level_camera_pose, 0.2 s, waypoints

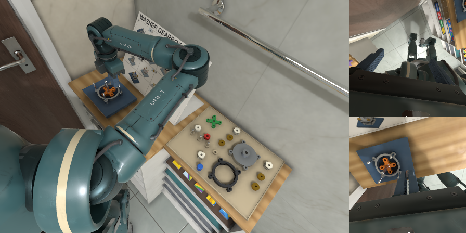R -189 530 515, 1 100 -1, 69 -1 -73, 6. L -593 226 286, 0 100 0, 100 0 2, 110. Base. Camera 679, 6 82 57, 100 -8 0
R453633379501600499569499427006 L352557321500600500600500502110 B500500500

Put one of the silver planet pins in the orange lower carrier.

R441633385500600500569500428000
